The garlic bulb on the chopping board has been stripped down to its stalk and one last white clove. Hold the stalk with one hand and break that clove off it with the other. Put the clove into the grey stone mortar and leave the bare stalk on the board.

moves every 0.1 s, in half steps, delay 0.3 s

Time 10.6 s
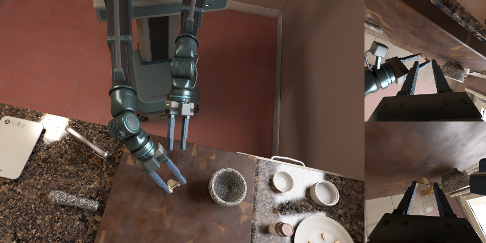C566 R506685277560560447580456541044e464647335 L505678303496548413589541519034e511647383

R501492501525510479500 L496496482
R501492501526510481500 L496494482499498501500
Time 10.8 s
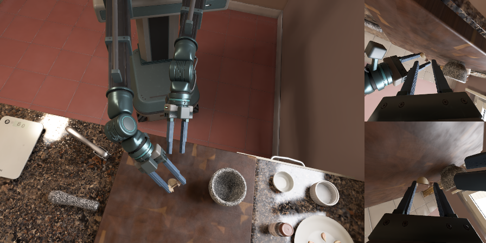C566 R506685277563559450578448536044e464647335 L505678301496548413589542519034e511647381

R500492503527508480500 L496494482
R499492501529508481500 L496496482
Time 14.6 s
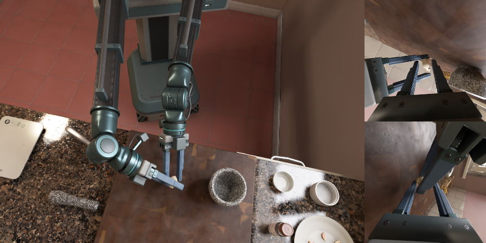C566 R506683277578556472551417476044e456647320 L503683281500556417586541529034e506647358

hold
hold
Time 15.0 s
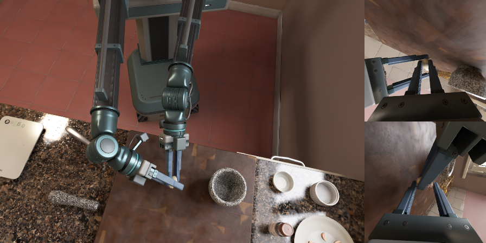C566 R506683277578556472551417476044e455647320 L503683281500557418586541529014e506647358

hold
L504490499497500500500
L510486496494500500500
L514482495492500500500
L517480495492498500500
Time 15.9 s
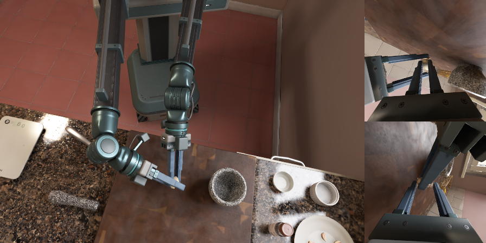C566 R507682277579555472550416476044e456647320 L505682281499555416586543527013e508647358

hold
hold
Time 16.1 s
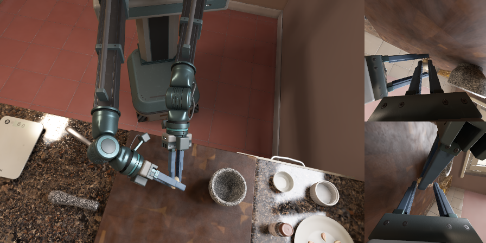C566 R507682277579554472549416476044e456647320 L505682280499554416586544527013e509647359

L519480491
L522478488490496498500
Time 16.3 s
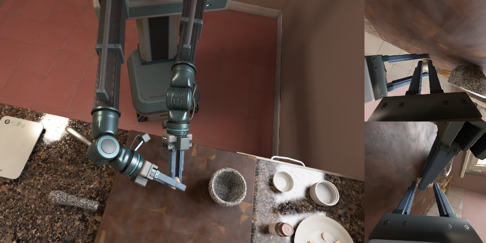C566 R507682276579554472549416476044e456647320 L505681280499554416586543526013e509647358

L523476486489496497500
L523476486
R484508512
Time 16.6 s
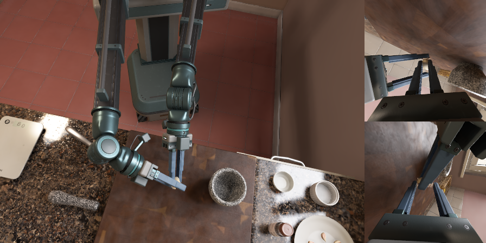C566 R507682276579554472549416476044e456647320 L505681280499554416586543526013e509647358

hold
hold
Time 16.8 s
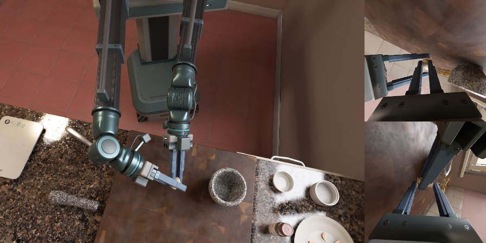C566 R508681276579554471548416476044e457647320 L506681280498553415586544526013e509647358

L517482492492500491500
L511486497493504484500
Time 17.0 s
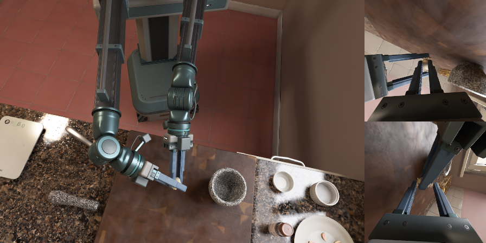C566 R508681276579554471548416476044e457647320 L506681280498553415586544526013e509647358

L504490502496510476500
L498492504498514469500
L496492507498518466500
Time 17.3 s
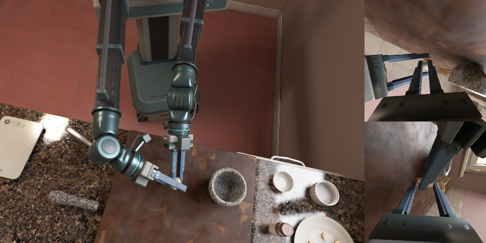C566 R508681276579554471548416476044e457647320 L506681280498553415587542525013e509647358

L495490510497518467500
R498502504496498504500 L494486520494516473500
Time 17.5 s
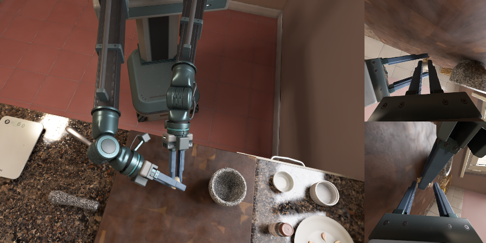C566 R507682277579554472549416476044e456647320 L505682281499554416592533520013e508647359

R500496503490496504500 L491484528493512481500
R500496503481490507500 L494484528495506489500
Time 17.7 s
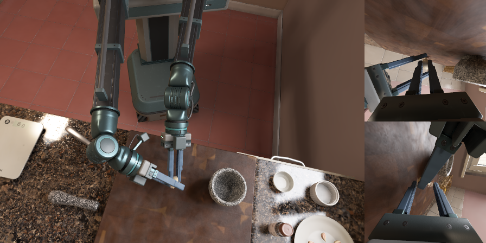C566 R506682277579555472550417476044e456647321 L504682281500554416596524515013e507647359

R500498503474486511500 L495488521496502496500
R501498501471486513500 L497492517497500500500
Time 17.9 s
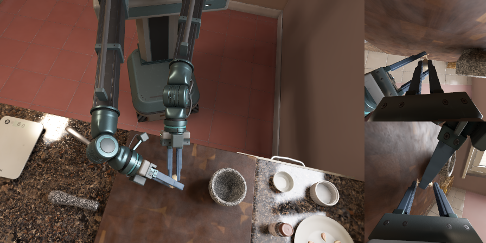C566 R506683277578556472552417477044e456647321 L504681283500552415599514509013e507647361

R501498501469486513500 L500494514
R501498501470484515500 L503494511
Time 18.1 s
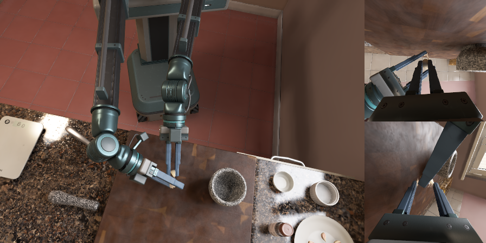C566 R506683277577556471554417485044e456647321 L503679286500550414599510506013e506647365

R501498501471484513500 L504496510499498499500
R500498503471484513500 L505496509
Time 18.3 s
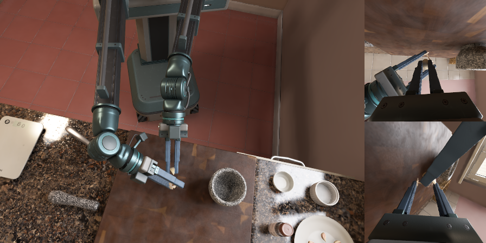C566 R506683277576557469559419497044e456647323 L502679287500550413599509506013e506647367

R500498503470484515500 L507496510499498499500
R501500501471484516500 L511496512499496499500
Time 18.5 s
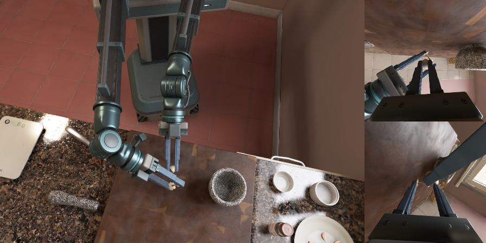C566 R506684277575557467563423509044e457647324 L502679288500549413599510506013e506647368

R503500503471484516500 L512498513500496497500
R500500503471484516500 L514498512500496497500
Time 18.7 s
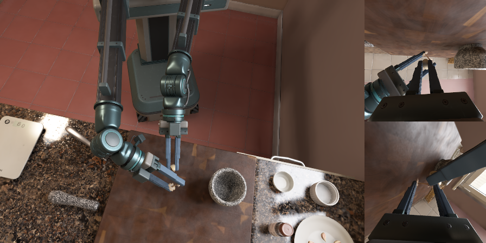C566 R506684277574557466566428521044e457647325 L503679289501549413599509507013e506647369

R500500503473484518500 L515496513500496497500
R500502503474484519500 L518496516500494497500
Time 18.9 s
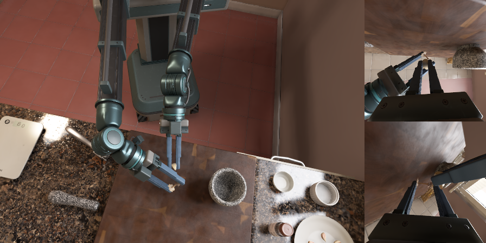C566 R506684277573558464568435533044e458647326 L504678290503549413599508508013e506647370

R501502501474484519500 L521496516500494497500
R501502501474484519500 L526496519500492497500
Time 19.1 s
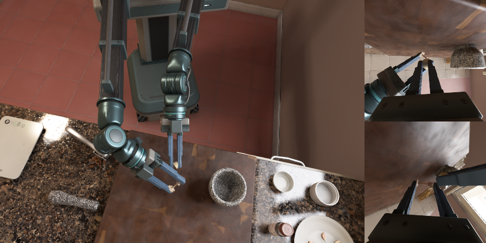C566 R506684277572558462570443544044e459647327 L505679291505549413599507509013e506647371

R500504503475484521500 L531496521500490497500
R500506503477482522500 L535496525500490494500
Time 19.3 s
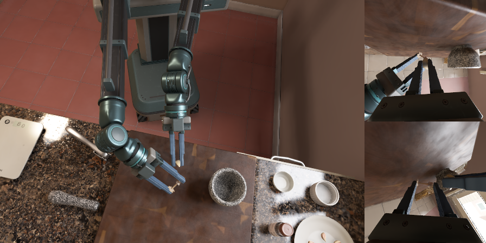C566 R506685278570560461570453554044e460647328 L507679293507549413599506511013e507647372

R500510503478482523500 L536496526502490493500
R501512501481482524500 L533496524500490494500
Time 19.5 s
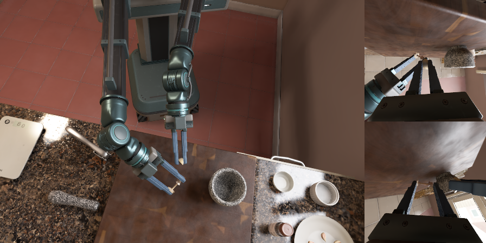C566 R506686278568561459569467564044e461647330 L511679295511549414599505515013e508647375

R501514501484482524500 L526496519502492496500
R501516501488486522500 L515498510
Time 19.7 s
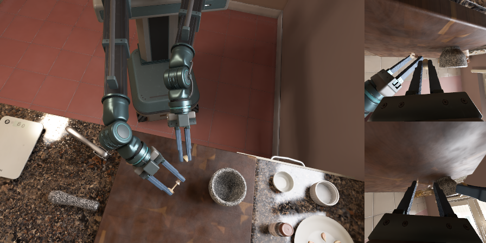C566 R506687278566562458568475570044e462647330 L513679297514549414598503518013e508647376

R500516503494490520500 L504496504500498500500
R499512501498494516500
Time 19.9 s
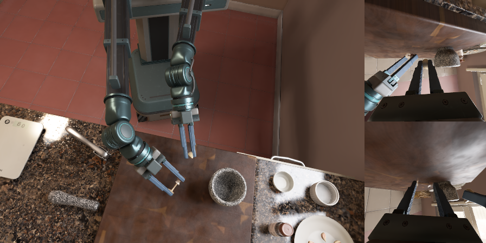C566 R506688278563565458564487575044e464647330 L517679300518549415598501521013e509647378

R499508501501496510500
R500502503
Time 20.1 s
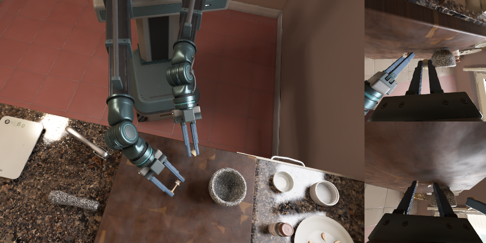C566 R506690278560568458560496580044e465647330 L519679301520549415597500523013e510647379

hold
R501496501
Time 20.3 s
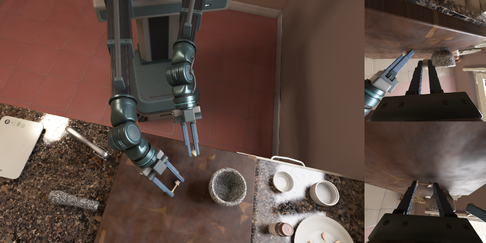C566 R506692278557571459559500581044e467647329 L519679301520549415597500524013e510647379

hold
hold
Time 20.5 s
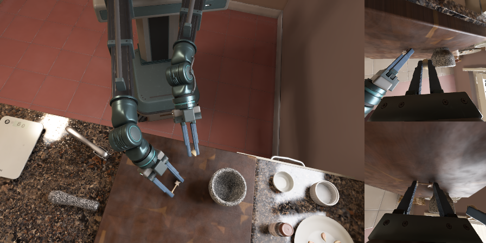C566 R506693278556573460558501582044e467647329 L519679301520549415597500524013e510647379

hold
R500496503
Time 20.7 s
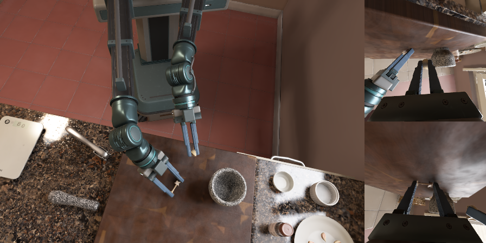C566 R506693278556573460558501582044e467647328 L519679301520549415597500523013e510647379

R501494504
hold
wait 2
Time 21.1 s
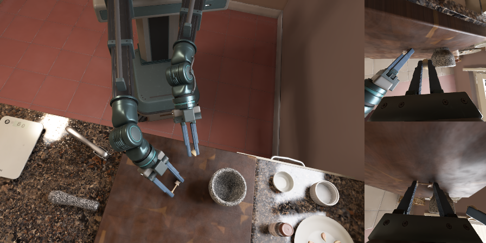C566 R506693278556572460558501582044e468647329 L519679301520549415597500523013e510647379

R500496503500500500513
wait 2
R500496500
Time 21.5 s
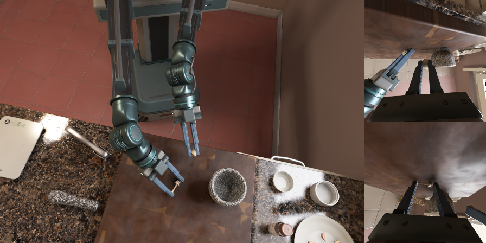C566 R506693278556572460558501582044e468647329 L519679301520549415597500523013e510647379

hold
hold
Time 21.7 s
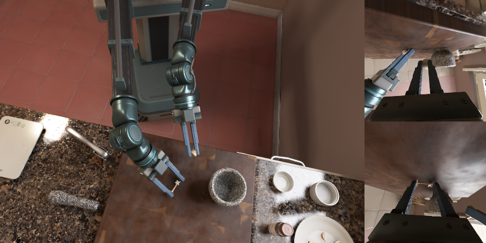C566 R506693278556572460558501582055e468647329 L519679301520549415597500523013e510647379

hold
hold
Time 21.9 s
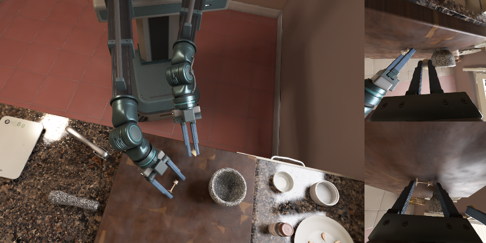C566 R506693278556572460558501582057e468647329 L519679301520549415597500523013e510647379

hold
R500494503
R500486503e500490500 L501486501e501490499
R500470503e500474500 L501470501e501474499
R501452501e500462500 L500454503e500462500
